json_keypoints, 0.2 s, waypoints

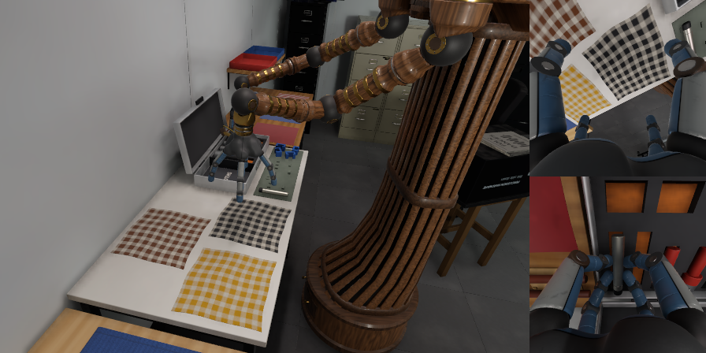R 707 -425 884, 0 1 -100, 82 57 0, 28, tips 0 -24 178, 23 2 178, 2 23 178, -23 -1 178. L 644 262 1030, 0 0 -100, 0 -100 0, 195, tips 0 110 179, 110 0 179, 0 -110 179, -110 0 179. Base. Camera 577 1213 1640, -1 -85 -53, -100 -3 6
{"right": {"points": [707.9, -425.6, 1003.9, 687.9, -438.4, 883.9, 727.0, -411.4, 883.9], "thumb": [0.0, -24.0, 178.3], "index": [23.1, 2.3, 177.6], "middle": [2.1, 23.2, 177.6], "ring": [-23.0, -1.3, 177.6]}, "left": {"points": [644.4, 262.3, 1149.7, 644.3, 154.8, 1029.5, 644.1, 370.2, 1029.9], "thumb": [0.0, 109.7, 178.9], "index": [109.8, 0.0, 178.8], "middle": [0.0, -109.8, 178.8], "ring": [-109.8, 0.0, 178.8]}, "base": [0.0, 0.0, 0.000]}

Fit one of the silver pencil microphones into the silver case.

{"right": {"points": [708.1, -424.8, 999.9, 694.1, -434.2, 879.9, 720.7, -415.6, 879.8], "thumb": [1.0, -16.1, 174.4], "index": [15.1, -6.5, 173.6], "middle": [-5.7, 15.0, 173.5], "ring": [-13.9, 6.5, 173.5]}, "left": {"points": [644.8, 262.0, 1149.0, 644.8, 154.4, 1028.9, 644.6, 369.8, 1029.1]}, "base": [-0.1, 0.1, 0.000]}
